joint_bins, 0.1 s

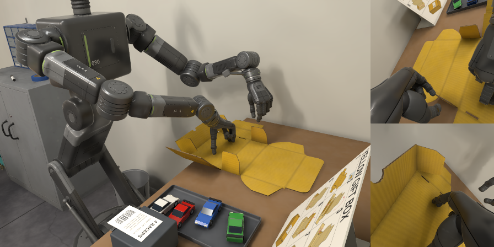R joints 64 -5 -94 55 79 -36 -30, 470 187 815, 16 1 -99, 8 100 2, 96, tips 15 -12 122, 23 106 124, 6 106 125, -10 40 67, -21 39 60. L joints 39 30 -17 80 47 -82 -26, 558 293 914, -5 11 -99, -80 58 10, 8, tips 15 -31 124, 15 -64 125, 6 -43 74, -10 -40 66, -21 -39 60. Torso joints 357. Base. Camera 970 -730 1390, -54 73 -41, 82 57 -5

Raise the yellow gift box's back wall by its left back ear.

128 128 128 128 128 128 128 255 128 128 128 128 128 128 128 128 128 128 128 128 128 128 128 129 129 127 124 136 129 112 18 128 131 130 128 125 129 128 128 128 128 128 129 128 128 128 128 128 128 128
